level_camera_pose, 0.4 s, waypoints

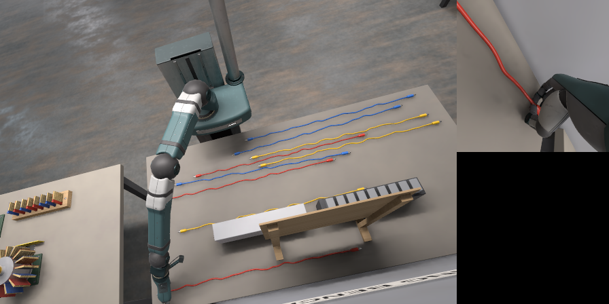R -494 1189 -65, -35 93 -8, 17 -2 -99, 0, tips 17 38 103, 19 56 104, 7 44 66. Base. Camera 2004, -17 89 43, 98 18 0
R377797234465593492517498401000t500500500i500500500m500500500 B500500500

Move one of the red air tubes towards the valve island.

R376797235464593494517500402000t501503499i501495500m500501496 B500500501
